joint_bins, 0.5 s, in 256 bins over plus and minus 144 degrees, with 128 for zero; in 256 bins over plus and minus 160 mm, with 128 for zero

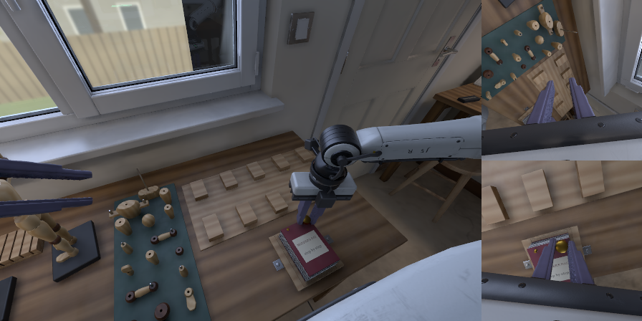R joints 88 73 -107 128 -103 75 78, 334 -303 72, 0 0 -100, -38 -93 0, 24. L joints 108 66 -86 135 92 -63 -35, 416 125 320, 45 -46 -77, 80 -18 57, 30. Torso joints 376. Base. Camera 145 -31 568, 66 -27 -70, -38 -92 0

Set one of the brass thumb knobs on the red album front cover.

126 128 130 128 127 129 184 68 128 128 128 128 128 128 128 59 128 128 128 128
